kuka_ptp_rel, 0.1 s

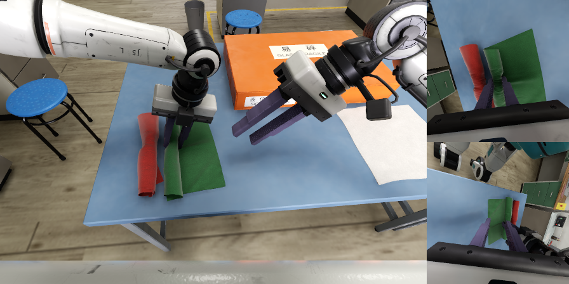R joints 54 46 -44 117 -82 83 -123, 391 -70 134, -5 64 -77, -6 76 64, 43. L joints 100 12 -113 89 -83 88 79, 446 107 24, -3 32 -95, 8 -94 -32, 25. Torso joints 300. Base. Head 0 55. Camera 142 0 458, 57 0 -82, 0 -100 0

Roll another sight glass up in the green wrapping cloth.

L: GRIP(39.6)
